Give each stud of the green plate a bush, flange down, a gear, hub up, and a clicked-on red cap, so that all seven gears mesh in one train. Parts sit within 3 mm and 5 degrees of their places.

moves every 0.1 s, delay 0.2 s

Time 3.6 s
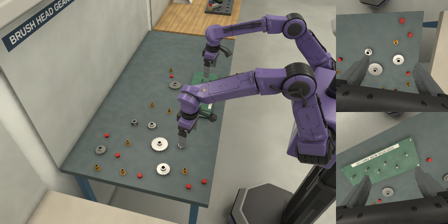C545 R554706529500600500453500412094e635634513 L519706419500600500453500412094e596621402

hold
B501500504
B505500514
B510500529
R498501499 L498501499 B515501544
R496501498 L497502498 B519501557
L498501497 B523501566
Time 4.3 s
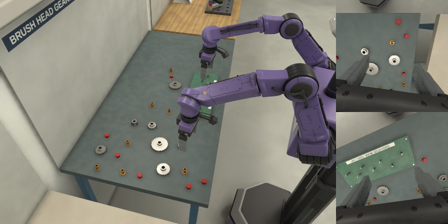C545 R545706523500600500460500408094e626634512 L518706410500600500460500408094e595621398

B526502572
R500500499 B527502577
L501500499 B527502577
B525502573
B524502569
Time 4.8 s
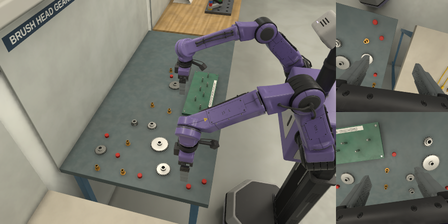C545 R516706495500600500482500402094e601634505 L516706379500600500482500402094e594621387

B521501560
L501499501 B517501549
R501499502 B512501536
B507500522
R502499503 L501499502
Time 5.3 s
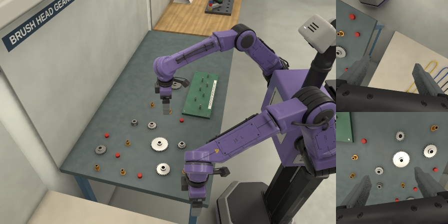C545 R495706462500600500505500400094e573634489 L522706349500600500505500400094e597621373

L500499503
hold
hold
hold
R500500499
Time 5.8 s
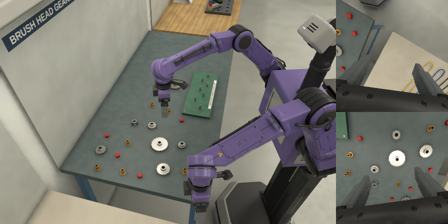C545 R495706461500600500506500400094e572634489 L522706348500600500506500400094e597621373

hold
hold
hold
hold
hold
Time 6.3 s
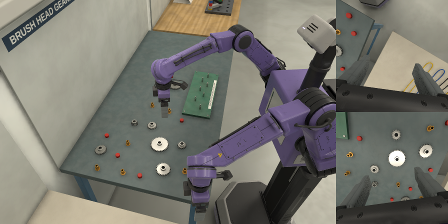C545 R495706461500600500506500400094e572634489 L522706348500600500506500400094e597621373

R498502507500500500460 L499500491500498500500
R496506516500500500460 L499501482500496500500
R492514530500500500460 L499504476500494500500
R488523539500500500476 L499507478500494500500
R486528547 L498506485
R485531551
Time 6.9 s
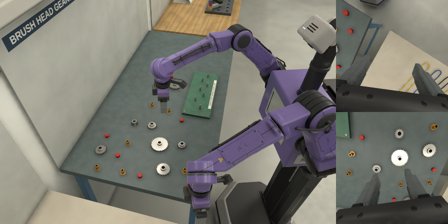C545 R493709467500600500506500400035e570635493 L522707342500600500511500401094e595622370

R486531552
R486531552
R486531551
R485531551
R485532551
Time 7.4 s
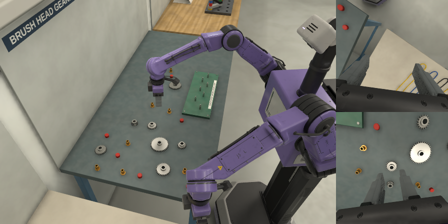C545 R486723490501600500506500400033e564643503 L522708339500600500514500401094e594623369

R485532550
R486534549
R487536547
R488539542
R489540536
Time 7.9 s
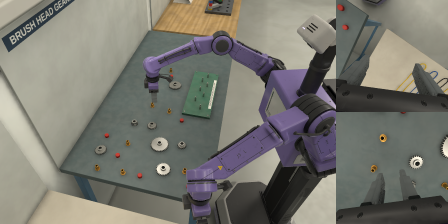C545 R479738513501600500506500400033e558657513 L522708339500600500514500401094e594623369

R492536525
R495529514
R498517504
R499507500
hold
